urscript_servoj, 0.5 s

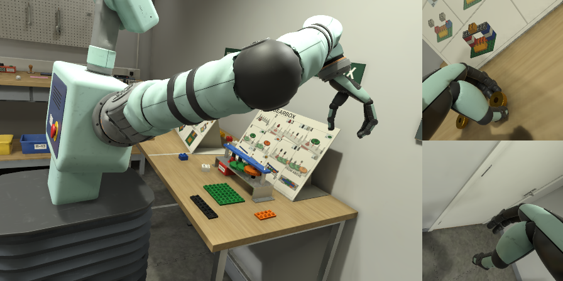R joints 137 100 -106 106 -145 125 -142, 449 -459 343, 0 0 -100, 51 -86 0, 46, tips 13 10 105, 20 68 106, 5 69 106. L joints 17 53 22 78 82 -85 7, 489 578 19, 1 0 -100, -100 -1 -1, 21, tips 13 -21 104, 20 -55 105, 5 -55 105. Torso joints 231. Base. Camera -141 -779 466, 56 77 -30, 82 -55 13
servoj([2.3986, 1.7520, -1.8586, 1.8418, -2.5302, 2.1773, -2.4703]) # right
rq_move(110) # right
set_thumb([0.013, 0.010, 0.105]) # right
set_index([0.020, 0.068, 0.106]) # right
set_middle([0.005, 0.069, 0.106]) # right
servoj([0.2977, 0.9287, 0.3800, 1.3697, 1.4241, -1.4876, 0.1167]) # left
rq_move(188) # left
set_thumb([0.013, -0.021, 0.104]) # left
set_index([0.020, -0.055, 0.105]) # left
set_middle([0.005, -0.055, 0.105]) # left
set_torso([0.231])
set_base([0.000, 0.000, 0.0000])

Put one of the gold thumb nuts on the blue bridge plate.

rq_move(109) # right
set_thumb([0.013, 0.010, 0.104]) # right
set_index([0.020, 0.068, 0.105]) # right
servoj([0.3219, 1.0013, 0.3959, 1.4143, 1.5040, -1.5935, 0.2157]) # left
rq_move(235) # left
set_thumb([0.014, -0.034, 0.100]) # left
set_index([0.019, -0.048, 0.103]) # left
set_middle([0.005, -0.048, 0.103]) # left
set_base([0.000, 0.000, -0.0005])
